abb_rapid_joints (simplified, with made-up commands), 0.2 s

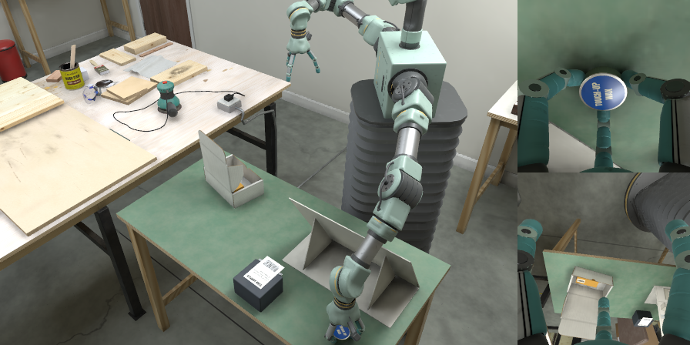R joints 113 58 -100 122 -111 112 87, 395 -271 381, 0 0 -100, -50 86 0, 142, tips 0 -82 147, 71 41 147, -71 41 147. L joints 49 75 -103 46 -68 54 -10, 274 724 14, 0 0 -100, 69 72 0, 48, tips 0 31 146, 28 -17 146, -28 -16 146. Torso joints 492. Base. Camera 417 1507 1236, 7 -78 -62, -100 -6 -4
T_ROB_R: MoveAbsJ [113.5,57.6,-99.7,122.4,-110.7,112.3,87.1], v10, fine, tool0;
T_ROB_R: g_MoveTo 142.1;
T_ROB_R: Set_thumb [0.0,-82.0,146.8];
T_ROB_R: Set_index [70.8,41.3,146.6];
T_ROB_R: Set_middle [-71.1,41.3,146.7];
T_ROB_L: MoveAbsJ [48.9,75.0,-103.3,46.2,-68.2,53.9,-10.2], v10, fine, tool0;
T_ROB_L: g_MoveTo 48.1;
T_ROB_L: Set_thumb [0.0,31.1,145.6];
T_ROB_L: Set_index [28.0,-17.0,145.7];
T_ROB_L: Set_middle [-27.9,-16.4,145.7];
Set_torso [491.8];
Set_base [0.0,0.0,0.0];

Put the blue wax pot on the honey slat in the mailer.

T_ROB_R: Set_thumb [0.0,-82.0,146.4];
T_ROB_R: Set_index [70.6,41.3,146.6];
T_ROB_R: Set_middle [-71.0,41.3,146.8];
T_ROB_L: MoveAbsJ [50.7,76.5,-103.6,48.4,-70.3,54.5,-8.9], v50, fine, tool0;
T_ROB_L: g_MoveTo 33.1;
T_ROB_L: Set_thumb [0.0,1.3,131.3];
T_ROB_L: Set_index [-7.0,5.0,123.6];
T_ROB_L: Set_middle [8.4,4.7,123.3];
Set_base [-0.1,0.1,0.0];
